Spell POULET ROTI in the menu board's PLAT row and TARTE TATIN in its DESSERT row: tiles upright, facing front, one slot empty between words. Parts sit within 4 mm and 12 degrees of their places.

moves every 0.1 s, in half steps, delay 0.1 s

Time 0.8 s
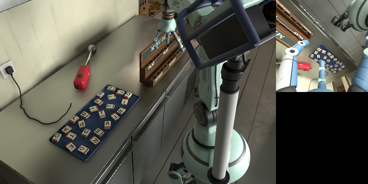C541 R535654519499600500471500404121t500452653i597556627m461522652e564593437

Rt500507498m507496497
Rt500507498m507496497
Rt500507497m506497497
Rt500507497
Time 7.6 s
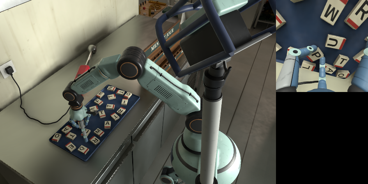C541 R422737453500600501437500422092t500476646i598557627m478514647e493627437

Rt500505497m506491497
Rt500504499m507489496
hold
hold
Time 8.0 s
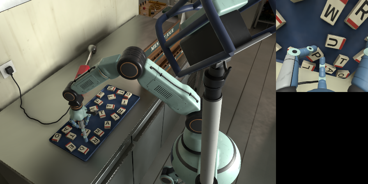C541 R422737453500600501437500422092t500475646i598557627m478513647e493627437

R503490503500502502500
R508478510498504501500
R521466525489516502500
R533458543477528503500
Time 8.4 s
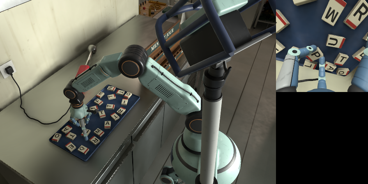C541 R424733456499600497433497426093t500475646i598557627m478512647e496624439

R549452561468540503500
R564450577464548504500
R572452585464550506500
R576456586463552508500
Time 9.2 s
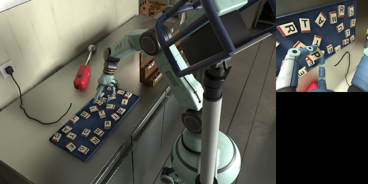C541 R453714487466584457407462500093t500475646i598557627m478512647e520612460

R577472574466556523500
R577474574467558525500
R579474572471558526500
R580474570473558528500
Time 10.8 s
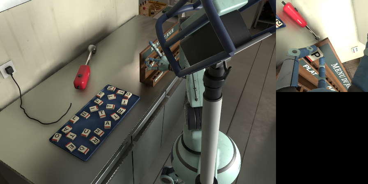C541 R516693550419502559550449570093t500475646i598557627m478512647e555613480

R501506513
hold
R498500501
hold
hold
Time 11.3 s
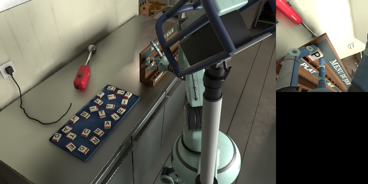C541 R516694552421500561553449568093t500475646i598557627m478512647e554614482

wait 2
R498500501
R495500505
R492504508502498500500
R491508510501494502500
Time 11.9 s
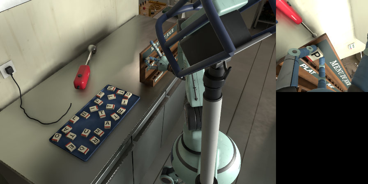C541 R515694553421500561553449568093t500475646i598557627m478512647e554615482

R492514508501494502500
R495518505502496500500
R498520501502498500500
R500522500
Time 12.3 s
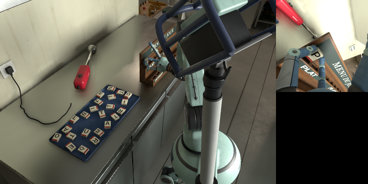C541 R514698554419498558551449569093t500475646i598557627m478512647e554619487

R500520500
R500518500
R500514500
R500508500
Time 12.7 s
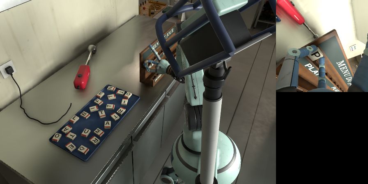C541 R514702554419498558551449569093t500475646i598557627m478512647e554622489

R500504500
hold
hold
Rt500492500m494504500
Rt500488500m490506500
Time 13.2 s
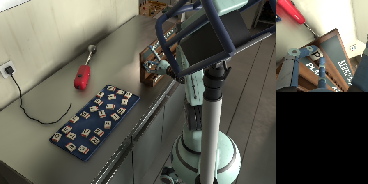C541 R514702554419498558551449569093t500475646i598557627m478512647e554622490

Rt500484499m489507500
Rt500495500m493504500
Rt500503500m500500499
Rt500507501m503498500
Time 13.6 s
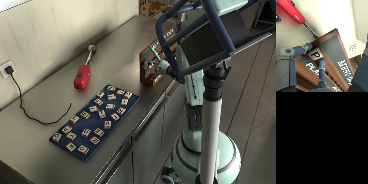C541 R514702554419498558551449569109t500462646i598557627m468518647e554622490

Rm504498500
hold
hold
hold
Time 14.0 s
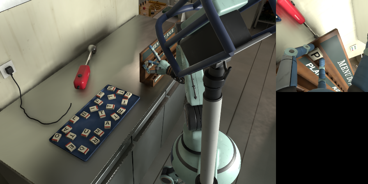C541 R514702554419498558551449569102t500467647i598557627m472516647e554622490

R506498491498500500500
R511496480494502501500
R505492462482498506500
R497490446466488512500
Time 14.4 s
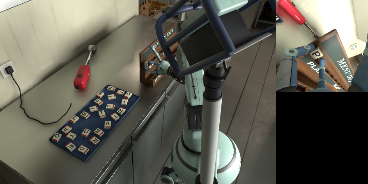C541 R515701550419500558552454572102t500467647i598557627m472516647e554620487

R484488437448478520500
R474490436434470525500
R459490433427464522500
R447492430427460513500
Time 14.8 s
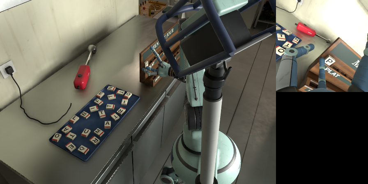C541 R511700537410507542542493591102t500468647i598557627m472516647e555615483

R437492429429458504500
R430494430431456496500
R423498434435456487500
R417500435437454479500
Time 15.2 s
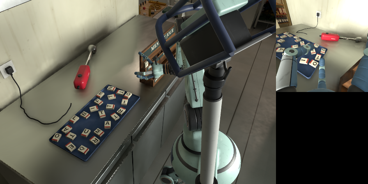C541 R494699518402521500510547587102t500468647i598557627m472516647e549611476

R414502438446454469500
R412502440454456460500
R405504440460460453500
R403506442469466449500
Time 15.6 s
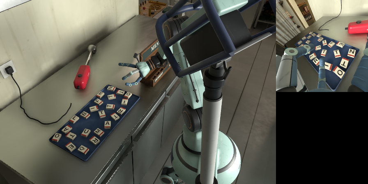C541 R477700506415537463502573569102t500468647i598557627m472516647e541611473

R401508441478470445500
R397510438485474441500
R396514438494480441500
R396516438501488443500
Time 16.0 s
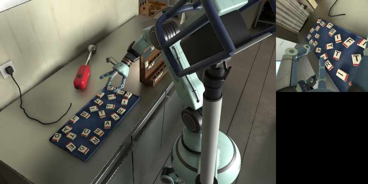C541 R454703490451562439523577560102t500468647i598557627m472516647e523615468

R392518435509496445500
R393520433516502448500
R392522429523508454500
R394524429528514459500
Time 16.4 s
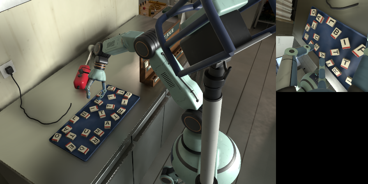C541 R431708476480582447550555567102t500468647i598557627m472516647e506622460

R394528427531520464500
R394532425534526471500
R397536424534532477500
R401538425536536486500
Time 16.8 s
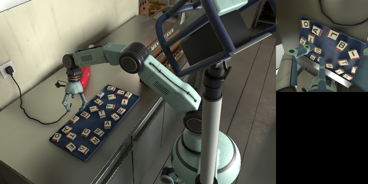C541 R409715461494595471571525565102t500468647i598557627m472516647e491634448

R407540426537542492500
R415542426535548498500
R431542436533546502500
R451536453528540505500
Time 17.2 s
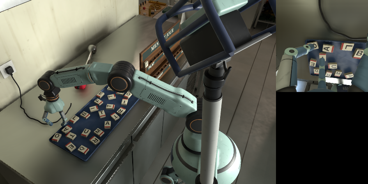C541 R391724446493600498590508543102t500468647i598557627m472516647e480646434

R470530470518526504500
R485522484
R493514494501502502500
hold
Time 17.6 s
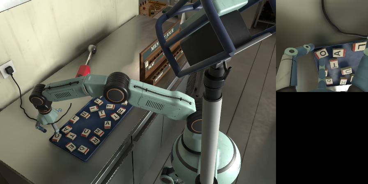C541 R386729442491599507594506533102t500468647i598557627m472516647e477652430

R500502500
hold
hold
hold
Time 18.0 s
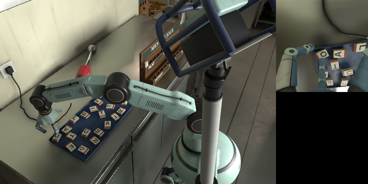C541 R386729442490599507594507533102t500468647i598557627m472516647e477652430

hold
R500508498
R500516498
R500522498
R500520500
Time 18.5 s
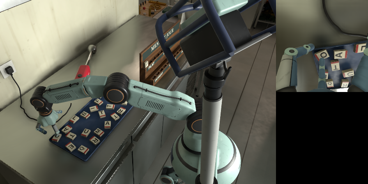C541 R386732442490599507594507533102t500468647i598557627m472516647e477653429

R500516500
R500510500
R505506495
R510504492m499500500
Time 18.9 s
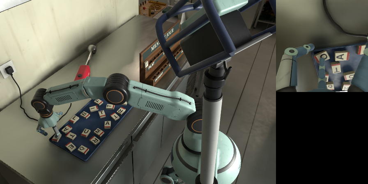C541 R386734441490599507594507533101t500468647i598557627m474515646e477653429

R515504487m497501501
R518502486m493503501
R517502488m491505502
R514500491m489506502
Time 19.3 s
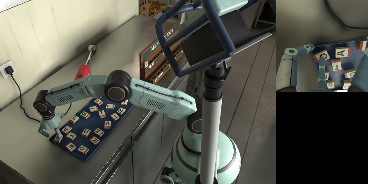C541 R389734439490599507594507533101t500467647i598557627m473515646e478649428

R514492495499500498500m489506503
R512484501m491506503
R515482506497504495500m500501501
R519484509492506490500m507497499
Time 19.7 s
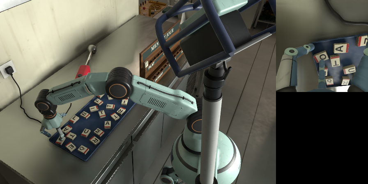C541 R393731438492600506595505532109t500468647i598557627m463521649e480644428

R519488509490506489500m508495498
R517492506492506490500m506496498
R516496504496504493500
R511498505m502499499
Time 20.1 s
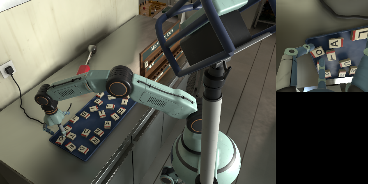C541 R396729439499600501596501528103t500468647i598557627m471517647e480644430

hold
R502500500
hold
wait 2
R500500500498500500500
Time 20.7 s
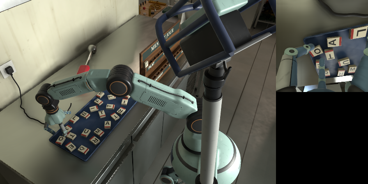C541 R398729440500600500596500528102t500468647i598557627m472516646e481644431

hold
hold
hold
R502504499
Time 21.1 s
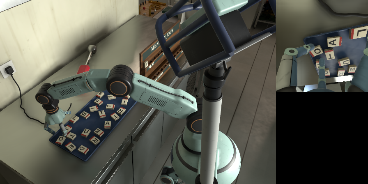C541 R398729440500600500596500528102t500468647i598557627m472516646e481644431

R505508497500502500500
R509514496502510500500
R509522496502516500500
R509528496500512498500
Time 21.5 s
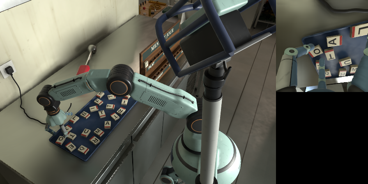C541 R399732439500600500598500522102t500468647i598557627m472516646e481643431

R504528499500506500500
R502522500500502500500
R500512500
R500506500
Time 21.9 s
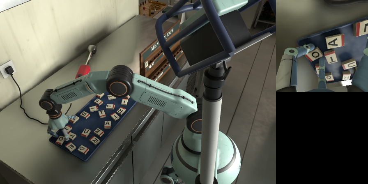C541 R400737439500600500598500519102t500468647i598557627m472516646e480644431

hold
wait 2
Rt500508500m507496500
hold
hold
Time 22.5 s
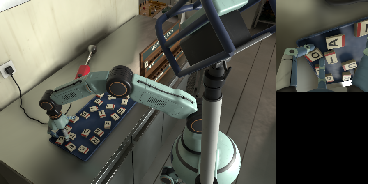C541 R400737439500600500598500519098t500471647i598557627m475515646e480644431

hold
Rt500504499m503497500
Rt500506497m505496500
Rt500508497m506495500
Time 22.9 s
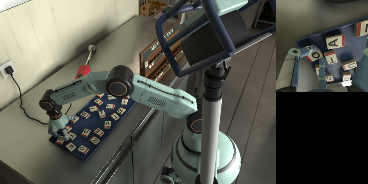C541 R400737439500600500598500519093t500475647i598557627m477514647e480644431

Rt500508496m506494498
Rt500507497m507492497
Rt500506498m507490495
hold
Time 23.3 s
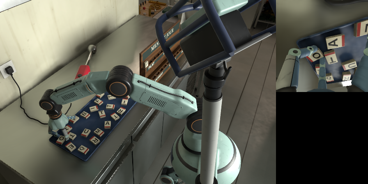C541 R400737439500600500598500519092t500477645i598557627m478514648e480644431

hold
R503488505500502500500
R507474514501502502500
R519462533504496507500
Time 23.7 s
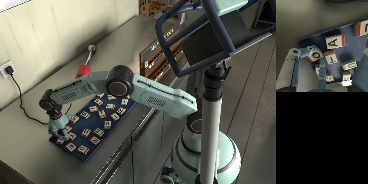C541 R400735440500600500598500519092t500476646i598557627m479514647e482642431

R535456552510490511500
R550454565515482516500
R561456572518478519500
R573458581520476519500
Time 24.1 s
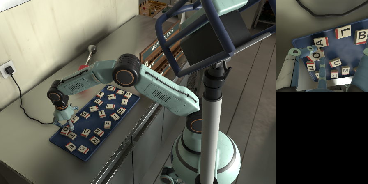C541 R408727452490599508596508528092t500476646i598557627m479514647e494625434

R584460586519478517500
R590462587519482515500
R596464589521482513500
R601466586523484514500
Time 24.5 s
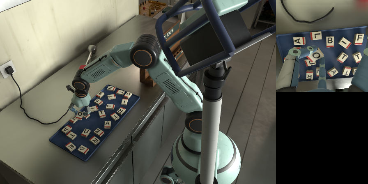C541 R426718471474595520588515544092t500476646i598557627m479514647e513608437

R605468587523486514500
R607470585524486512500
R609472586526488512500
R611472586528490513500
